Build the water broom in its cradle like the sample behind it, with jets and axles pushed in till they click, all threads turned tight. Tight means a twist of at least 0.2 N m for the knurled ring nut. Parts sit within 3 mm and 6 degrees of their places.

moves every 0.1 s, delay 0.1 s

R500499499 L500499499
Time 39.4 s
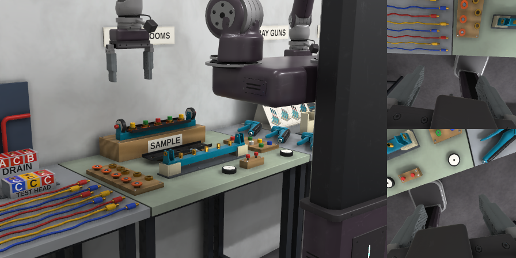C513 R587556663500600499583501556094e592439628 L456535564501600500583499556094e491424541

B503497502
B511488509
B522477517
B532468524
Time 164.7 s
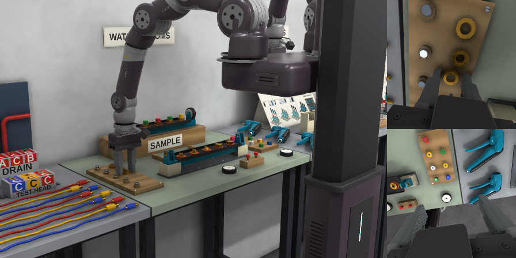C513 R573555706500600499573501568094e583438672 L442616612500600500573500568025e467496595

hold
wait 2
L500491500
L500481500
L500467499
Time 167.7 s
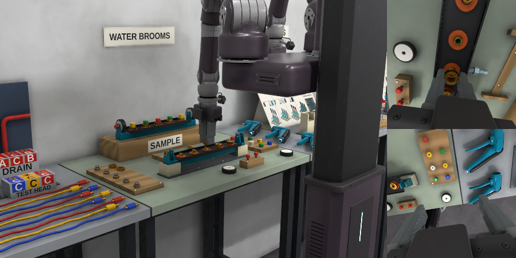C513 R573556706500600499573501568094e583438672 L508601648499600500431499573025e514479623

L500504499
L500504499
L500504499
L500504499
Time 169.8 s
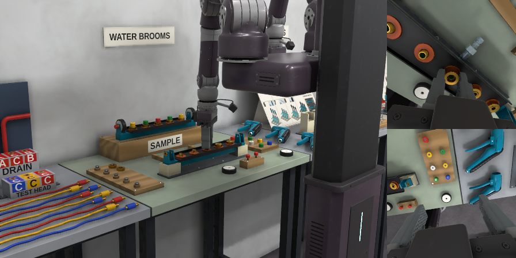C513 R573556706500600499573501568094e583438672 L508604648500600500547500588024e514482623

L500499499500557501500
L500499499500558501500
L500499499500558501500
L500499499500557501500
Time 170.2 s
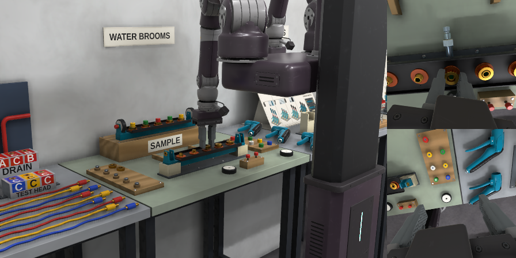C513 R573556706500600499573501568094e583438672 L508604648500600500597500525024e513482624

L500499499500557501500
L500499499500557502500
L500499500500557502500
L500499500500558501500
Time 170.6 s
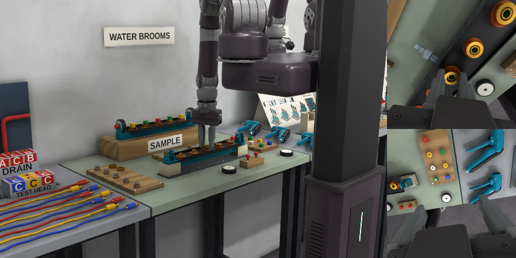C513 R573556706500600499573501568094e583438672 L508604648500600500584500446024e513482624

L500499500500558501500
L500499500500558501500
L500499499500557501500
L501499499500557500500
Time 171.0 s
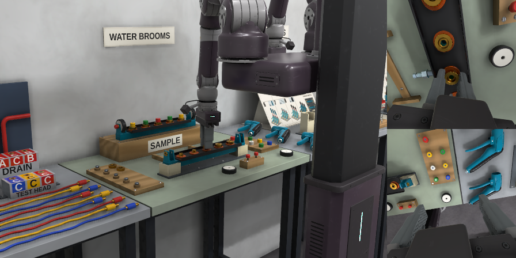C513 R573556706500600499573501568094e583438672 L508604648500600500517500401024e513482624

L501499499500557500500
L501499499500557501500
Re500500501 L501499499500558501500e501502496
L501499499500554500500
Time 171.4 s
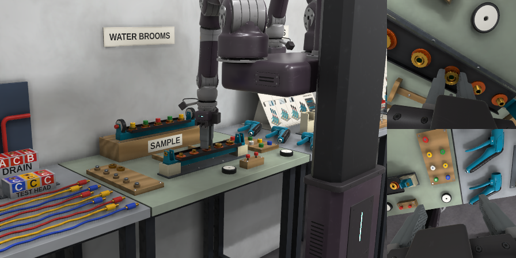C513 R573556706500600499573501568094e583438672 L508604648499600500439499421024e514482624

L500499499500534500500
L500499498500510500510
L500499498500480500500
L500499498501457499500
